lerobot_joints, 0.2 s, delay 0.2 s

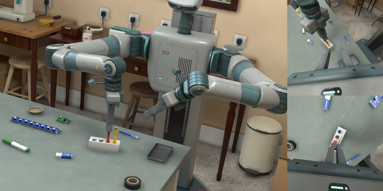R joints 88 32 -80 106 91 -99 135, 578 -131 103, 0 0 -100, -88 -48 0, 9. L joints 91 37 -80 97 -53 72 -53, 566 33 205, -24 -67 -71, -94 34 0, 40. Torso joints 562. Camera 2142 476 931, -89 -27 -37, -33 94 11
{"right_j1.pos": 87.9, "right_j2.pos": 32.2, "right_j3.pos": -79.8, "right_j4.pos": 106.2, "right_j5.pos": 90.5, "right_j6.pos": -99.2, "right_j7.pos": 135.1, "right_grip.pos": 7, "left_j1.pos": 90.6, "left_j2.pos": 37.4, "left_j3.pos": -79.5, "left_j4.pos": 97.0, "left_j5.pos": -53.4, "left_j6.pos": 71.6, "left_j7.pos": -52.7, "left_grip.pos": 31, "t1.pos": 562.3}

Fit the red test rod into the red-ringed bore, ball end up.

{"right_j1.pos": 86.9, "right_j2.pos": 32.4, "right_j3.pos": -80.3, "right_j4.pos": 106.4, "right_j5.pos": 89.4, "right_j6.pos": -98.4, "right_j7.pos": 135.0, "right_grip.pos": 0, "left_j1.pos": 90.6, "left_j2.pos": 37.4, "left_j3.pos": -79.5, "left_j4.pos": 97.0, "left_j5.pos": -53.4, "left_j6.pos": 71.6, "left_j7.pos": -52.7, "left_grip.pos": 31, "t1.pos": 562.3}
